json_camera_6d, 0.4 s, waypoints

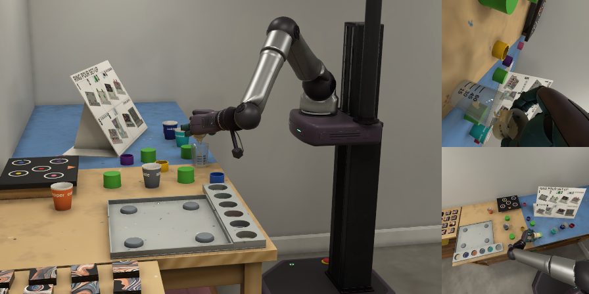R -70 -50 1965, -17 8 98, -98 5 -17, 41, tips 16 18 125, 23 74 125, 6 74 126, -10 42 57, -22 41 52. Base. Camera 1399, 1 -97 -25
{"arm": {"position": [-0.070, -0.050, 1.965], "rotation": [0.060, 0.996, -0.071, -0.984, 0.047, -0.172], "gripper": 0.041, "thumb": [0.016, 0.018, 0.125], "index": [0.023, 0.074, 0.125], "middle": [0.006, 0.074, 0.126], "ring": [-0.010, 0.042, 0.057], "little": [-0.022, 0.041, 0.052]}, "base": [0.000, 0.000, 0.000]}

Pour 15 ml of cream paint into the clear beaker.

{"arm": {"position": [-0.070, -0.048, 1.966], "rotation": [0.060, 0.996, -0.072, -0.984, 0.047, -0.172], "gripper": 0.026, "thumb": [0.016, 0.024, 0.124], "index": [0.024, 0.071, 0.124], "middle": [0.006, 0.071, 0.124], "ring": [-0.011, 0.043, 0.057], "little": [-0.021, 0.041, 0.053]}, "base": [0.000, 0.000, 0.000]}
